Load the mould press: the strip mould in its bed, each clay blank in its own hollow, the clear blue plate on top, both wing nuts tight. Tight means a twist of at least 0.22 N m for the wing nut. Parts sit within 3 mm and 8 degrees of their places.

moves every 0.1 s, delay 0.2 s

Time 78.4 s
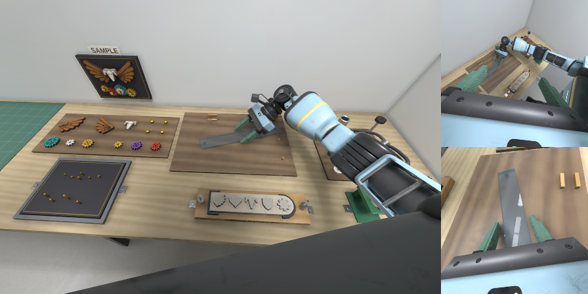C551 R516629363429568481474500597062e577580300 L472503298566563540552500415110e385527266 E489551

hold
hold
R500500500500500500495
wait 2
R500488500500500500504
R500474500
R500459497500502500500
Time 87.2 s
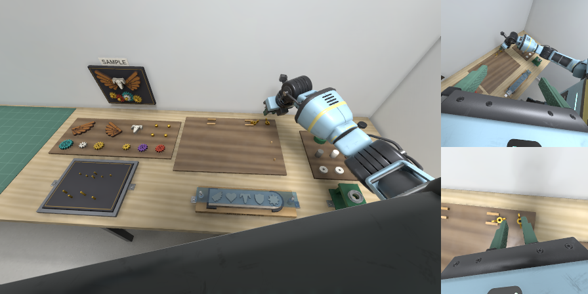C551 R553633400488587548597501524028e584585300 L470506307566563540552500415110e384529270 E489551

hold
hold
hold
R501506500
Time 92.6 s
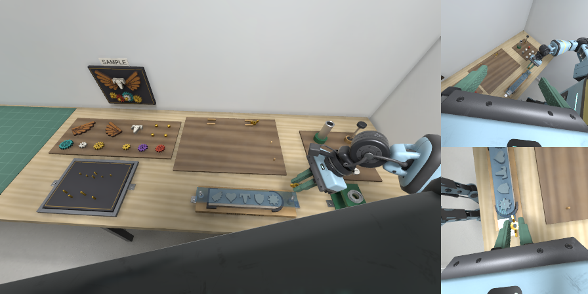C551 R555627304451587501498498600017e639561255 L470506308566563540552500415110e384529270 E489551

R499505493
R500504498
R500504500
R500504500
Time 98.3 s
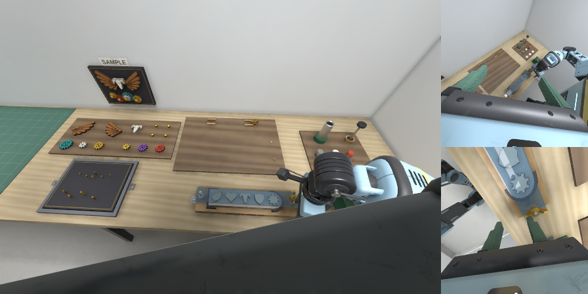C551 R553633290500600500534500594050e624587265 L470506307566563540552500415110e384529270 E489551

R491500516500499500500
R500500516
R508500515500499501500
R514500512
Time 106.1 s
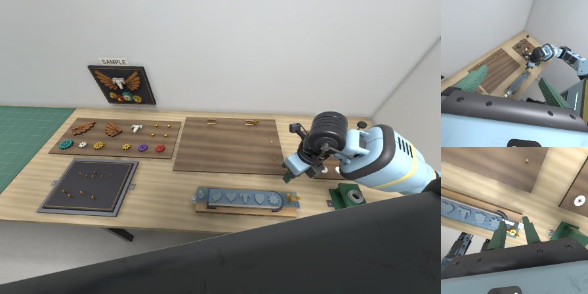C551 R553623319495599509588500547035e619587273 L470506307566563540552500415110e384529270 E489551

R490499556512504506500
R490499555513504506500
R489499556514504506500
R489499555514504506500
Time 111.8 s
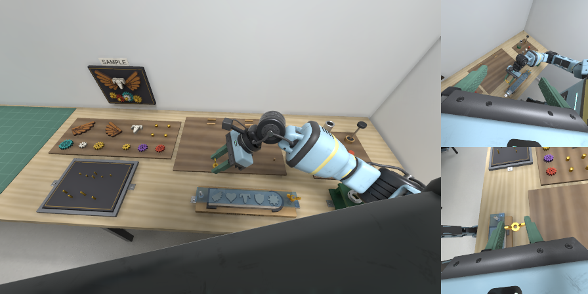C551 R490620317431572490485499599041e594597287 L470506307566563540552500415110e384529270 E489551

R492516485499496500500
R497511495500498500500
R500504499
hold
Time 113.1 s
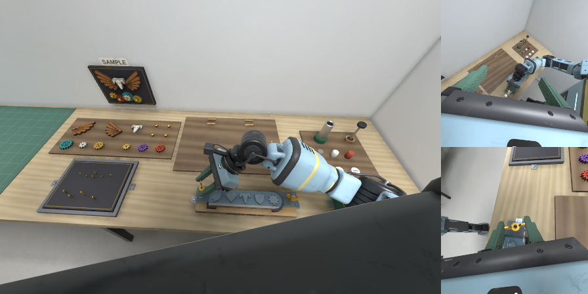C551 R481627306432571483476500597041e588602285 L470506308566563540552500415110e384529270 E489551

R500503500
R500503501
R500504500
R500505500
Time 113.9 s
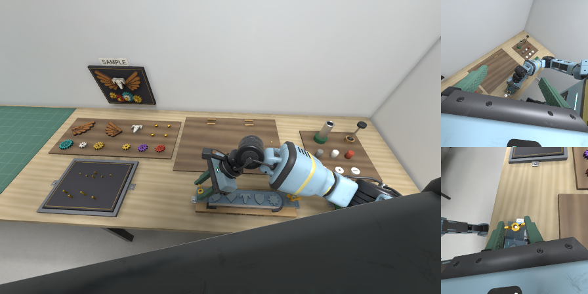C551 R480630305432571483476500597041e588603284 L470506307566563540552500415110e384529270 E489551

R500504500
hold
hold
hold
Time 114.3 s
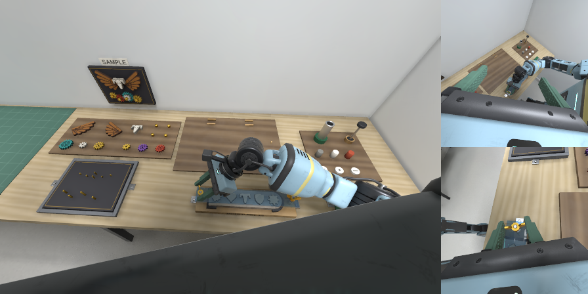C551 R480632305432571483476500597041e588604284 L470506308566563540552500415110e384529270 E489551

R500503500500514499490
R500503501500530499500
R500503501500538500500
R500503501500539500510
R501502500500527500509
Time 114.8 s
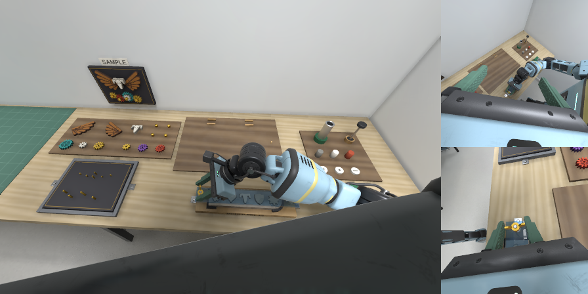C551 R480632306430572503505500600041e590609276 L470506308566563540552500415110e384529270 E489551

R501502499499512500500
hold
hold
hold
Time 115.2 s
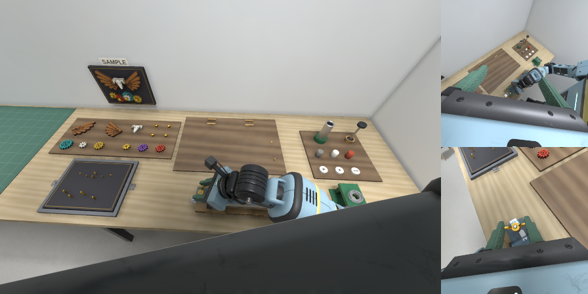C551 R481632306435571526536500593041e587614269 L470506308566563540552500415110e384529270 E489551

R500500500500499500500
R500500500498491492500
R500501500495481482500
R501500501495475476500
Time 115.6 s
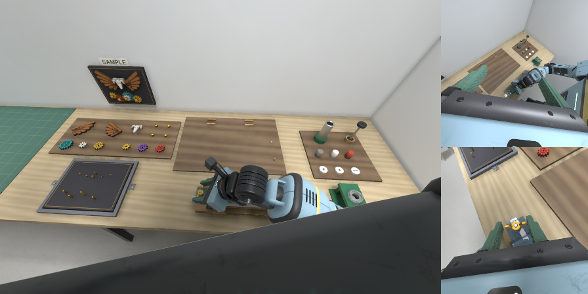C551 R481633306435573523534500594050e586612272 L470506307566563540552500415110e384529270 E489551

R502500500497473474500e466475542
R502499499500473473500
R502500498502473474500
R503500497505474474500
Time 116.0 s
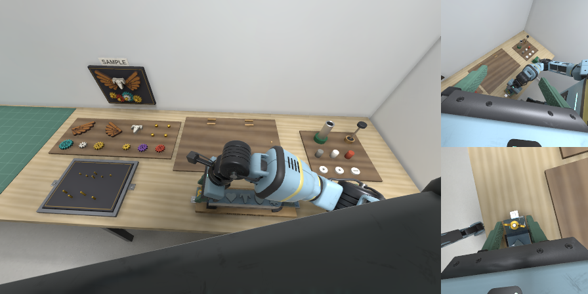C551 R481633306461592500497499600050e573602290 L470506308566563540552500415110e384529270 E489551

R504500496507474476500e466469526
R510500496505481484500e487470522
R519499497502490494500e511478514
R522500494500495499500e521490506
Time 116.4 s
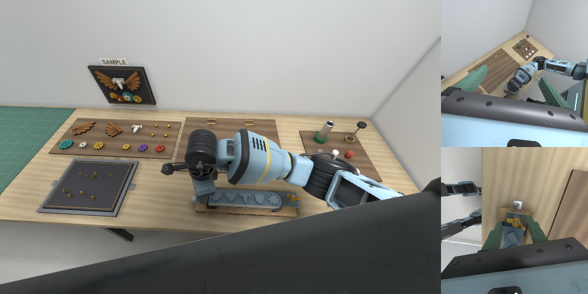C551 R482633305494600498463499593050e561593299 L470506308566563540552500415110e384529270 E489551

R519500491500495500500
R511501488500495500500
R504500485500495500500
R496500483499495500500
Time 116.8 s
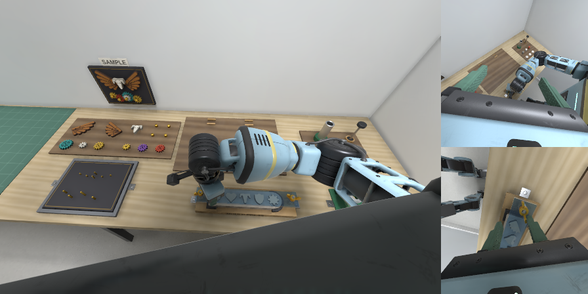C551 R491633302500600500451500587050e568587303 L470506307566563540552500415110e384529270 E489551

R490500483499495500500
R484501487500495500500
R481500492500495500500
R482500501500495500500
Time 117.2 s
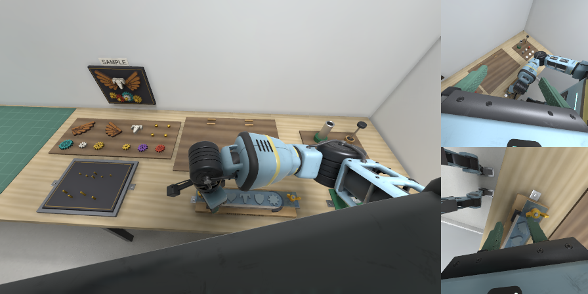C551 R489633295500600500445500583050e564588302 L470506307566563540552500415110e384529270 E489551

R485500508500495500500
R491500513500495501500
R497500517500495501500
R504500519500495500500
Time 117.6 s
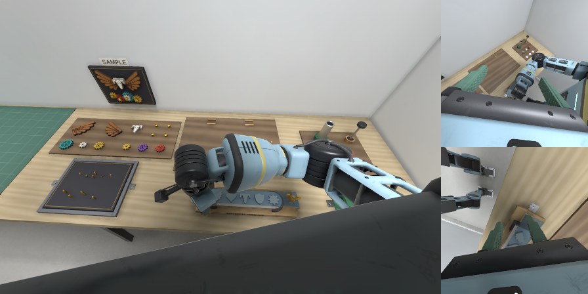C551 R483633296501600500440500580049e559587303 L470506307566563540552500415110e384529270 E489551

R511500519500495500500
R517500515500495500500
R520501511501495500500
R520501503501495500500
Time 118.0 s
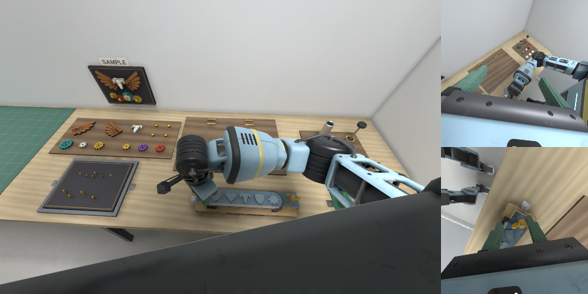C551 R485633304500600499433500574050e563584305 L470506307566563540552500415110e384529270 E489551

R517500495500495500500
R511500489500496500500
R505501484500495500500
R499501482499495500500
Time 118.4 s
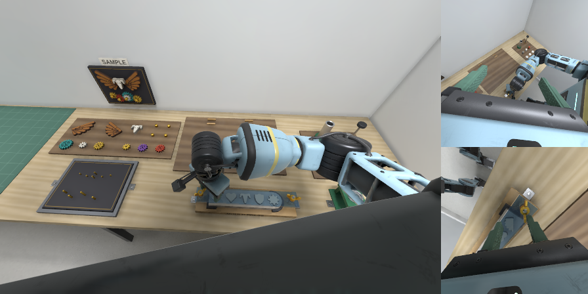C551 R492633304500600500427500569050e570583305 L470506307566563540552500415110e384529270 E489551

R492501482499495499500
R486500485500495500500
R482500490500494500500
R483500498500495500500
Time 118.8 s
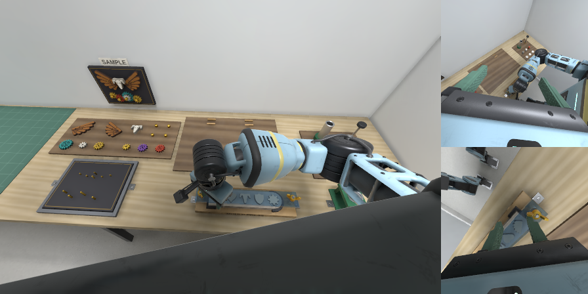C551 R491633297500600500423500564050e566585304 L470506308566563540552500415110e384529270 E489551

R486500506500495500500
R490500513499495500500
R495500518500495500500
R501500521500495501500
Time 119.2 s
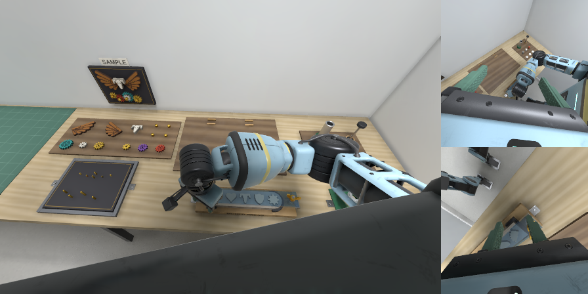C551 R484634297500600500418500557049e560584305 L470506307566563540552500415110e384529270 E489551

R508500521500495501500
R515500518501495500500
R518500513501495500500
R513500507
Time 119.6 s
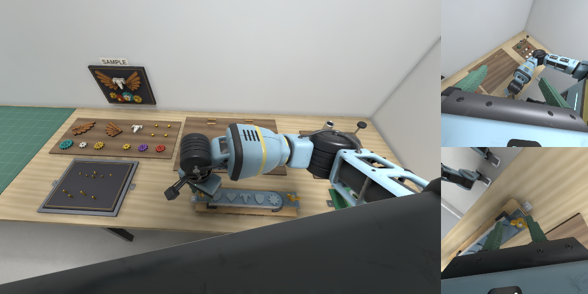C551 R486634305500600499414500551050e564581306 L470506307566563540552500415110e384529270 E489551

hold
hold
hold
R507500497500498500500
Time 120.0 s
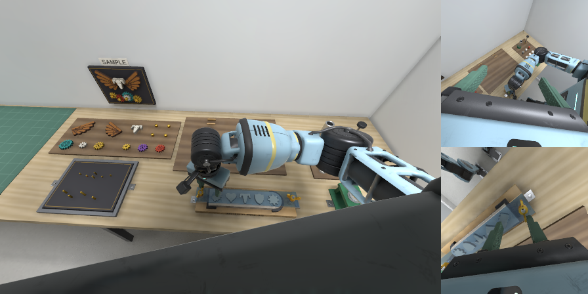C551 R490634308500600500412500548050e567580306 L470506307566563540552500415110e384529270 E489551

R513500494500495500500
R513501488500495500500
R508501483500495500500
R500501481500495499500
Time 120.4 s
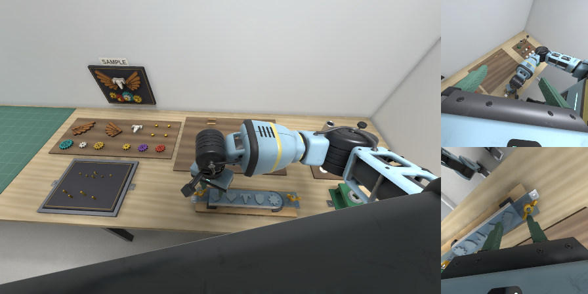C551 R494634305499600500410499543050e571580306 L470506307566563540552500415110e384529270 E489551

R493500483500495499500
R487500485499494500500
R484500490499494500500e484505499
R484500500500495500500
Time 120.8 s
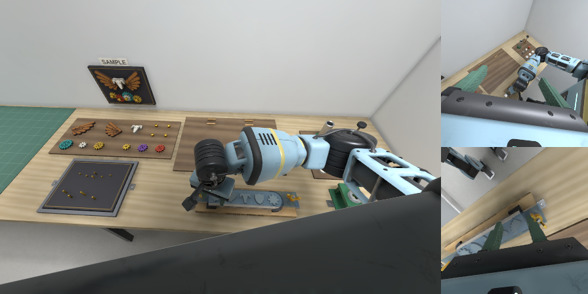C551 R492634299500600500407500537050e570581306 L470506308566563540552500415110e384529270 E489551

R485500507500495500500
R489500514500495501500
R494500519500495501500
R500500522500495500500
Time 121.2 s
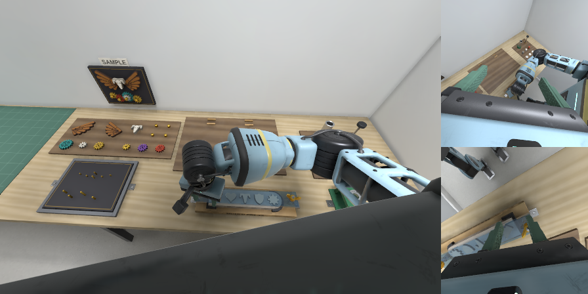C551 R486634300500600500404500529049e563581306 L470506307566563540552500415110e384529270 E489551

R506500523501495500500
R513500519501496500500
R516500512500496500500
R516500503500495500500
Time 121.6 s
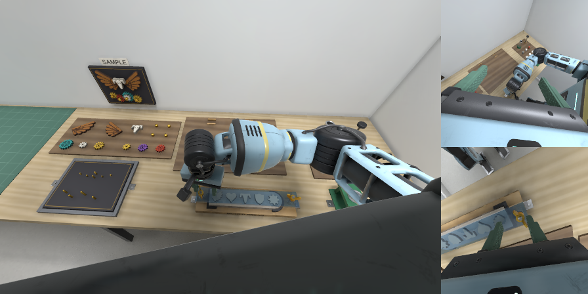C551 R488634309500600500402500522050e565579307 L470506307566563540552500415110e384529270 E489551

R516501497500495500500
R513501489500495500500
R509501483500495499500
R501500481500495499500
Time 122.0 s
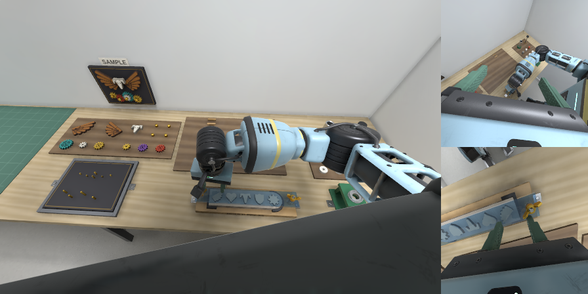C551 R494634308499600500401499514050e572578307 L470506307566563540552500415110e384529270 E489551

R495500481500495500500
R490500484500495500500
R486500490500494500500
R484500499499494500500
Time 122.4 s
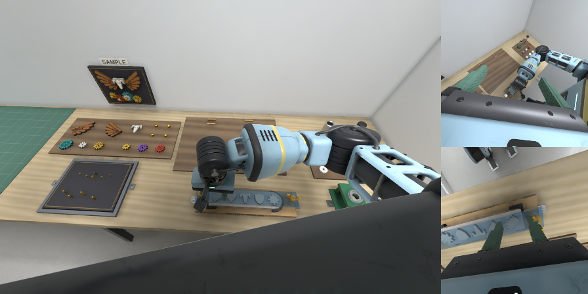C551 R493634300500600500400500507050e570579307 L470506308566563540552500415110e384529270 E489551

R484500506499495500500
R486500513500495500500
R489500518500495501500
R490500513500495501500
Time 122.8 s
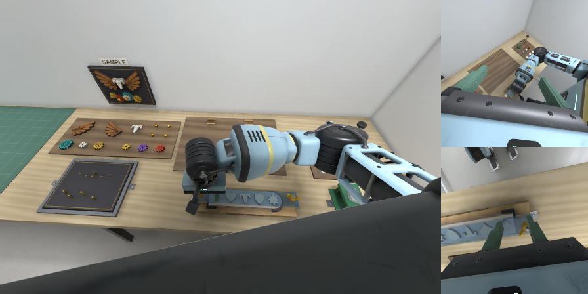C551 R487634302501600500400501499049e563578308 L470506307566563540552500415110e384529270 E489551

R489501506501496500471
R492501501
R498500500500499500500
hold
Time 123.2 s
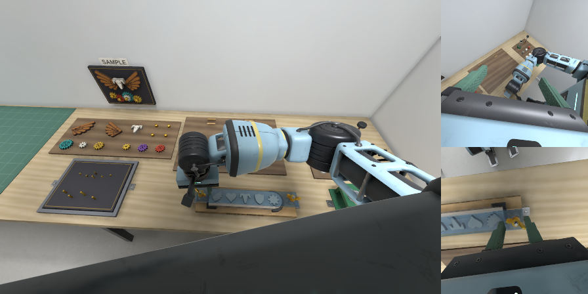C551 R483635306500600500400500493026e560577308 L470506307566563540552500415110e384529270 E489551

R501500500500503501500
R500500500500520500500
R500500501500537500500
R500500501500541500500
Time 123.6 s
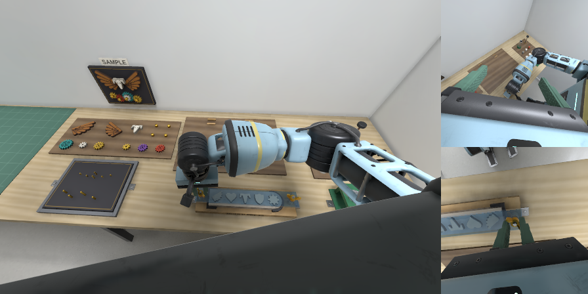C551 R483634306500600500400500505021e560578308 L470506307566563540552500415110e384529270 E489551

R501500500500538500500
R501501500500531500500
R501501500500523500500e500509495
R501501500500513500500
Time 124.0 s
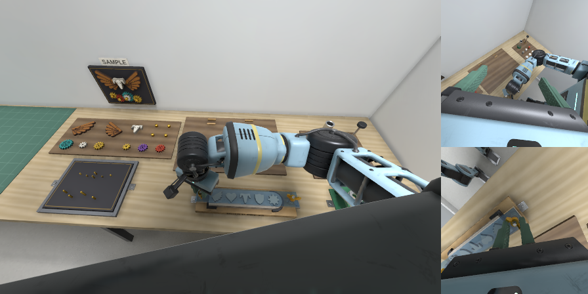C551 R483634306500600500417500556022e560582306 L470506307566563540552500415110e384529270 E489551

hold
hold
R501501500500501499512
hold
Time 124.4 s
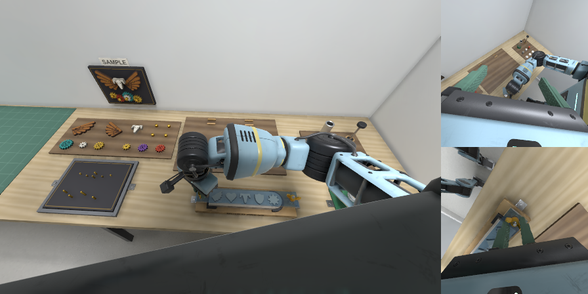C551 R483634306500600500424499565022e560584305 L470506308566563540552500415110e384529270 E489551

R500500500499501500500
hold
hold
hold
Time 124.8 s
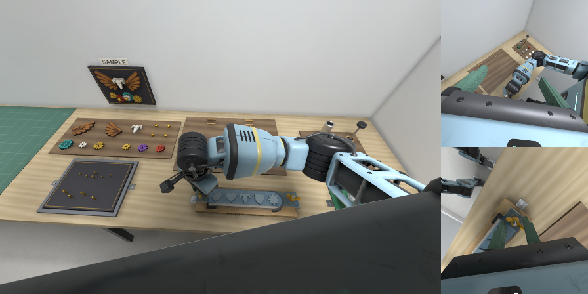C551 R483635306500600499425501566034e560584305 L470506308566563540552500415110e384529270 E489551

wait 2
R500492500
R500483500501500500540
R502473500501500500540
R507467499500500500540
R517466497499500500527e516476511
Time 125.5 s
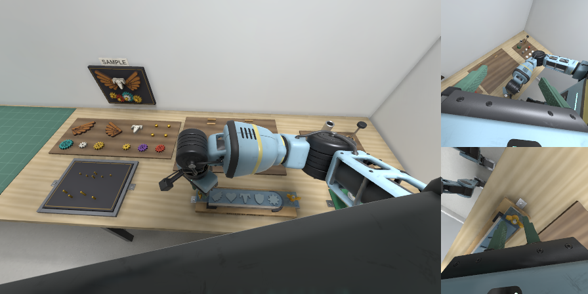C551 R483630306500600500425500566045e560581306 L470506308566563540552500415110e384529270 E489551

R527470495e525474510
R533476494500500500500e532474508
R534482494e533478504
R529487495
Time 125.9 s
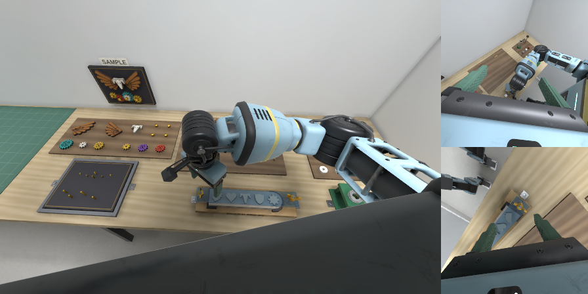C551 R491616304500600500425500566080e570571310 L470506308566563540552500415110e384529270 E489551

R520491496
R510496498
hold
R500500500
